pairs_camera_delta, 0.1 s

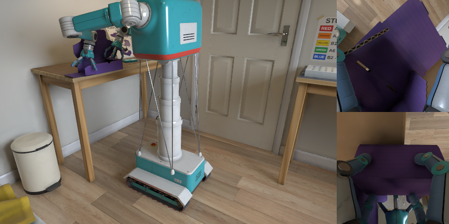R -392 -377 1614, -31 95 -3, 18 3 -98, 89, tips 0 -52 123, 52 0 123, 0 50 123, -52 0 123. L -527 -268 1450, -19 97 13, -53 1 -85, 126, tips 0 94 109, 100 0 105, 0 -96 109, -96 0 109. Base. Camera 1133, 0 -92 -38

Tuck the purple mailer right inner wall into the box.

R: position x=-1 y=+1 z=+0 rotation rx=+0.1 ry=+0.0 rz=-0.1 grip=+1 thumb thumb_x=+0 thumb_y=+0 thumb_z=+0 index index_x=+0 index_y=+0 index_z=+0 middle middle_x=+0 middle_y=+2 middle_z=+0 ring ring_x=+0 ring_y=+0 ring_z=+0 | L: position x=+0 y=+10 z=+1 rotation rx=-1.5 ry=+0.2 rz=+0.4 index index_x=-4 index_y=+0 index_z=+4 middle middle_x=+0 middle_y=+4 middle_z=+4 ring ring_x=-1 ring_y=+0 ring_z=-1 | base forward=+0 left=+0 turn_left=+0.0
